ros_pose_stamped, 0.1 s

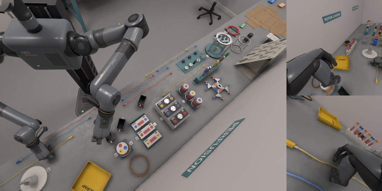R 581 -82 780, 1 -1 -100, 89 45 0, 9, tips 17 28 107, 26 64 109, 6 44 75, -13 40 67. L 520 284 1119, 0 -37 -93, -100 -1 0, 32, tips 17 -22 123, 26 -71 125, 6 -71 124, -13 -40 67. Base. Camera 624 460 1780, -39 7 -92, 5 100 6
right_pose: {position: {x: 0.5810, y: -0.0824, z: 0.7802}, orientation: {x: 0.526, y: 0.851, z: -0.003, w: 0.005}}
right_gripper: {position: 0.0090}
right_thumb: {thumb_x: 0.0174, thumb_y: 0.0285, thumb_z: 0.1072}
right_index: {index_x: 0.0255, index_y: 0.0641, index_z: 0.1092}
right_middle: {middle_x: 0.0056, middle_y: 0.0439, middle_z: 0.0752}
right_ring: {ring_x: -0.0131, ring_y: 0.0401, ring_z: 0.0669}
left_pose: {position: {x: 0.5197, y: 0.2837, z: 1.1193}, orientation: {x: 0.696, y: -0.693, z: 0.133, w: 0.133}}
left_gripper: {position: 0.0322}
left_thumb: {thumb_x: 0.0167, thumb_y: -0.0224, thumb_z: 0.1234}
left_index: {index_x: 0.0257, index_y: -0.0713, index_z: 0.1246}
left_middle: {middle_x: 0.0056, middle_y: -0.0708, middle_z: 0.1243}
left_ring: {ring_x: -0.0131, ring_y: -0.0400, ring_z: 0.0668}
base: {forward: 0.0000, left: 0.0000, turn_left: 0.000}

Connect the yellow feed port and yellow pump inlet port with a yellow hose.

right_pose: {position: {x: 0.5811, y: -0.0823, z: 0.7780}, orientation: {x: 0.526, y: 0.851, z: -0.003, w: 0.005}}
right_gripper: {position: 0.0092}
right_thumb: {thumb_x: 0.0174, thumb_y: 0.0283, thumb_z: 0.1072}
right_index: {index_x: 0.0253, index_y: 0.0641, index_z: 0.1088}
right_middle: {middle_x: 0.0056, middle_y: 0.0439, middle_z: 0.0755}
right_ring: {ring_x: -0.0131, ring_y: 0.0401, ring_z: 0.0675}
left_gripper: {position: 0.0323}
left_thumb: {thumb_x: 0.0167, thumb_y: -0.0223, thumb_z: 0.1240}
left_index: {index_x: 0.0253, index_y: -0.0715, index_z: 0.1246}
left_middle: {middle_x: 0.0056, middle_y: -0.0710, middle_z: 0.1244}
left_ring: {ring_x: -0.0131, ring_y: -0.0400, ring_z: 0.0670}
base: {forward: 0.0001, left: 0.0000, turn_left: 0.000}
